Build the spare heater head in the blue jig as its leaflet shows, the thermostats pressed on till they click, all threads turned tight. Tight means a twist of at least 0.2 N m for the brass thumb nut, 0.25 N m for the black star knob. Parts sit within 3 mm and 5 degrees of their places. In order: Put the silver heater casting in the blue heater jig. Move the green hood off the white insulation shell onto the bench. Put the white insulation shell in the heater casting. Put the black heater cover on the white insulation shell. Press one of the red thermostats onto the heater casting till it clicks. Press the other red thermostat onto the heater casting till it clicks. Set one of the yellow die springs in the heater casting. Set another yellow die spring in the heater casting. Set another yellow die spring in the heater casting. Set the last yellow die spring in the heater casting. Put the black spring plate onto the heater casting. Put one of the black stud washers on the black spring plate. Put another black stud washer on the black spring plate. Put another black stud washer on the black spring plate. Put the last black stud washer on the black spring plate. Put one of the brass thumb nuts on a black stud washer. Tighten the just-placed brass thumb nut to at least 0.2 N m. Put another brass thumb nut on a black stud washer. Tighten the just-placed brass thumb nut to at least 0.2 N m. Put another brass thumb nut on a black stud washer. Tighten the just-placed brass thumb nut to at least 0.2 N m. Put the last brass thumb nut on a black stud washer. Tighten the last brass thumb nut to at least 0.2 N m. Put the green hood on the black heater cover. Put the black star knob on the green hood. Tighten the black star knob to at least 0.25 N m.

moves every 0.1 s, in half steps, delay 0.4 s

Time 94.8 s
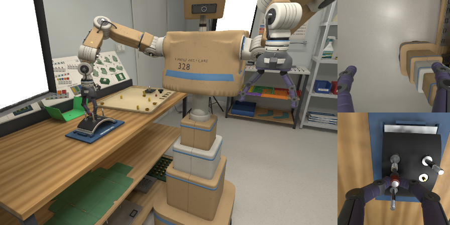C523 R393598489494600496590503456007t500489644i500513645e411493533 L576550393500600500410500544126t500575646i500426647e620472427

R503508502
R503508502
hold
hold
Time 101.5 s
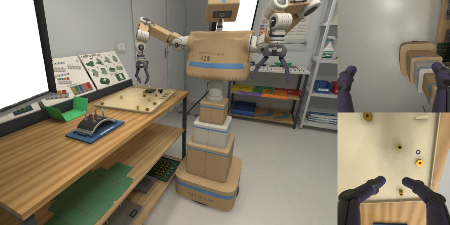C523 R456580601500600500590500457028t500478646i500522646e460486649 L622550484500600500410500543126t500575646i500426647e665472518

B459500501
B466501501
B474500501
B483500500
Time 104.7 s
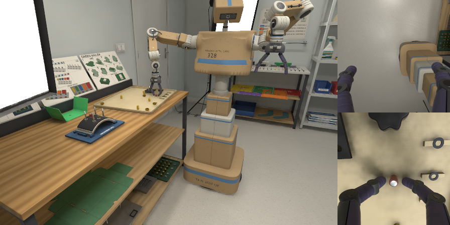C523 R471616631500600500590500457022t500481646i500520646e467504667 L638550516500600500409500542126t500575646i500426647e681472550

Rt500505500i500495500
Rt500503498i500495498
Rt500507496i500488495
Rt500512494i500481491
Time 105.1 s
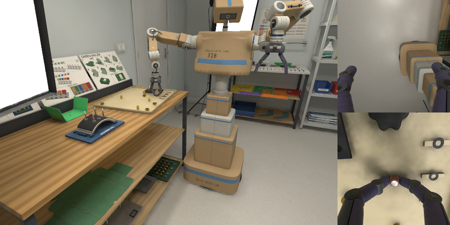C523 R471616631500600500590500457013t500487647i500516647e467504667 L638550516500600500409500542126t500575646i500426647e681472550

R502488501
R502472501t500512495
R502450501
R503426500t500512495
R500408497
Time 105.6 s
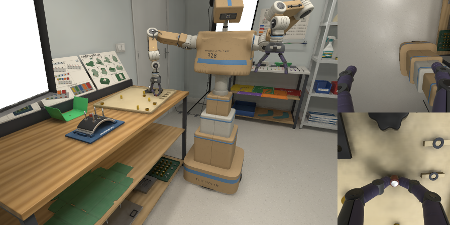C523 R471616631500600500590500457010t500487645i500514646e467504667 L638550516500600500409500542126t500575646i500426647e681472550

R499400492
R496400479
R490410463
R485428444503502500500
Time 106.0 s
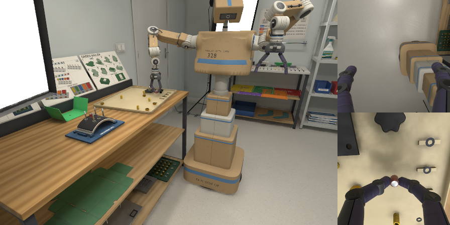C523 R471605631500600499590500457010t500488645i500514646e469498674 L638550516500600500409500542126t500575646i500426647e681472550

R479446424
R476466415
R476480412
R479492424
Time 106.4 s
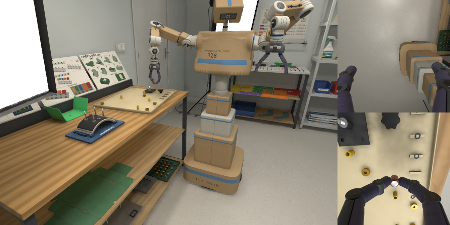C523 R469584623499600500590500457010t500488645i500514646e473486670 L638550516500600500409500542126t500575646i500426647e681472550

R485496444
R492496467497498500500
hold
hold
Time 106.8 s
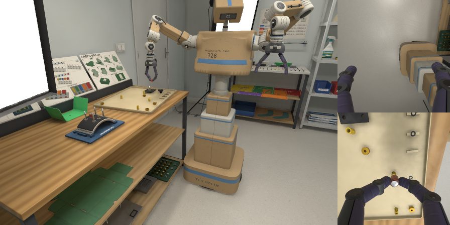C523 R463580606500600501590500456010t500488645i500514646e476482652 L638550516500600500409500542126t500575646i500426647e681472550

hold
hold
R502498501
hold
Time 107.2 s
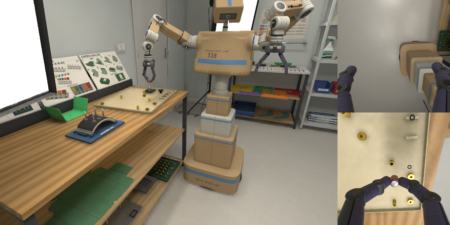C523 R462580601500600500590500457010t500488645i500514646e476482649 L638550516500600500409500542126t500575646i500426647e681472550

R502498504
hold
hold
hold
hold
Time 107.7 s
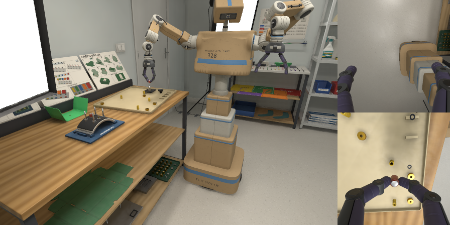C523 R462580601500600500590500457010t500488645i500514646e476482649 L638550516500600500409500542126t500575646i500426647e681472550

B503500500
B507500500
R500498500 B511500500
B515500500
B519500500
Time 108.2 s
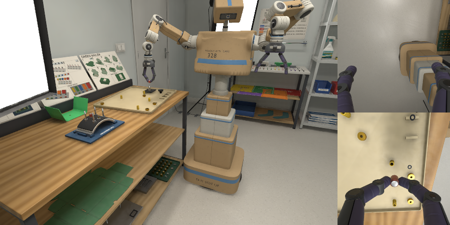C523 R462580601500600500590500457010t500488645i500514646e476482649 L638550516500600500409500542126t500575646i500426647e681472549

B522500500
B526500500
B529500500
B532500500
